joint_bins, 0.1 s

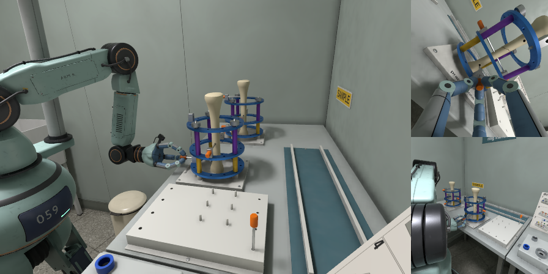R joints -64 67 123 -116 100 -110, 367 303 22, 100 2 0, 2 -87 50, 8, tips 0 -12 146, 11 6 145, -10 6 146. Torso joints 313. Base. Camera 675 -369 349, -29 90 -33, 96 29 -6

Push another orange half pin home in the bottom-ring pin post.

130 128 128 126 128 127 0 128 128 128 128 128 128 128 128 128 128 128 128 128
